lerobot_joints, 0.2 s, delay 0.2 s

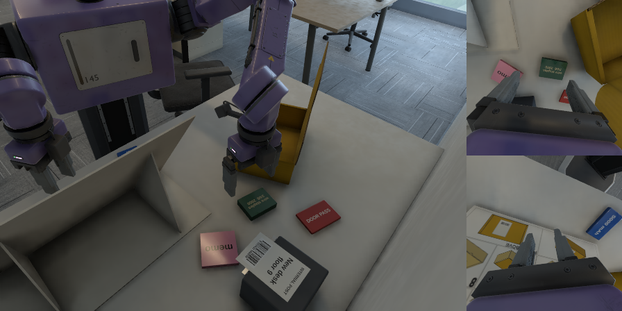R joints 135 59 56 130 -40 -97 47, 379 -203 121, 0 0 -100, -71 71 0, 40. L joints 127 21 46 84 -27 -84 67, 561 138 112, 0 1 -100, -3 100 1, 94. Torso joints 648. Base. Camera 890 -142 596, -59 41 -70, 53 84 5
{"right_j1.pos": 135.2, "right_j2.pos": 59.4, "right_j3.pos": 55.6, "right_j4.pos": 130.3, "right_j5.pos": -40.1, "right_j6.pos": -97.4, "right_j7.pos": 47.4, "right_grip.pos": 43, "left_j1.pos": 127.2, "left_j2.pos": 21.2, "left_j3.pos": 45.5, "left_j4.pos": 83.5, "left_j5.pos": -26.5, "left_j6.pos": -83.9, "left_j7.pos": 67.0, "left_grip.pos": 100, "t1.pos": 647.9, "forward.pos": 0.0, "left.pos": 0.0, "turn_left.pos": 0.0}

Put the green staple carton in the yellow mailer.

{"right_j1.pos": 135.2, "right_j2.pos": 59.5, "right_j3.pos": 55.6, "right_j4.pos": 130.5, "right_j5.pos": -40.1, "right_j6.pos": -97.4, "right_j7.pos": 47.5, "right_grip.pos": 43, "left_j1.pos": 120.4, "left_j2.pos": 24.2, "left_j3.pos": 43.4, "left_j4.pos": 84.9, "left_j5.pos": -34.7, "left_j6.pos": -75.1, "left_j7.pos": 63.5, "left_grip.pos": 100, "t1.pos": 648.2, "forward.pos": 0.1, "left.pos": 0.0, "turn_left.pos": 0.0}
